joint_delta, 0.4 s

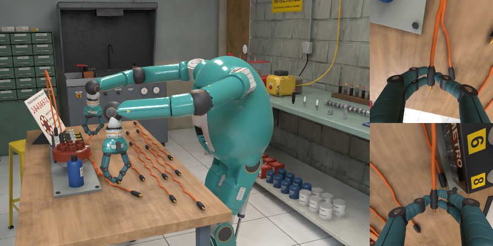R joints 85 49 -69 66 79 -89 52, 594 -273 74, 2 -14 -99, 95 -29 6, 10, tips 0 -8 144, 12 19 146, -12 19 146. L joints 80 56 -65 60 79 -87 31, 602 374 73, 4 13 -99, -98 -17 -6, 9, tips 0 13 144, 12 -13 146, -12 -13 146. Torso joints 471. Base. Camera 815 1664 595, -33 -91 -25, -94 35 -1

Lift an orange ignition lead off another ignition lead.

R491562534578519505536490t500517492i500485495m500486495 L493548534583525495551491t500475486i500522490m500521490 B500500500
